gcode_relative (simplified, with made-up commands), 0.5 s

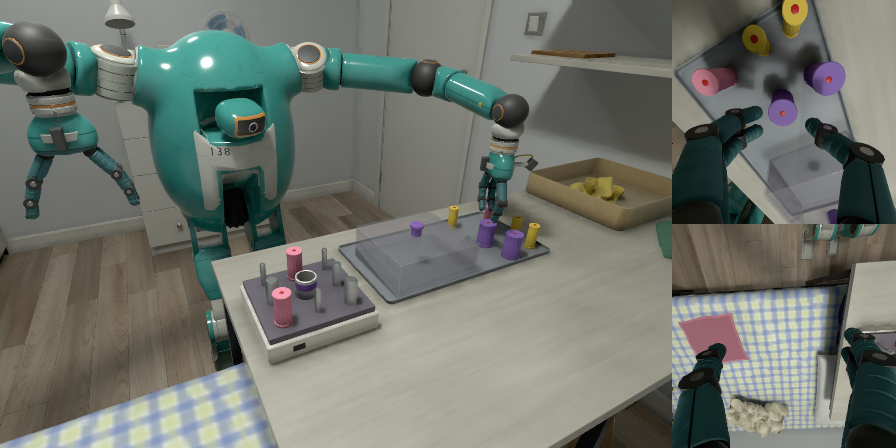R 377 -311 1034, 0 0 -100, 0 100 0, 126, tips 0 -75 146, 12 74 147, -12 74 147. L 484 519 900, 1 0 -100, 88 -47 1, 47, tips 0 33 145, 12 -31 147, -12 -31 146. Base. Camera 1099 -186 1310, -80 38 -46, 43 91 0

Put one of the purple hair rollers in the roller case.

T2 G91 G1 X0.7 Y1.3 Z-33.7 A0.0 B0.0 C0.0 S41.5
T2 M100 (thumb) 0.0 -3.5 0.0
T2 M100 (index) 0.0 4.1 0.1
T2 M100 (middle) 0.0 4.1 0.1
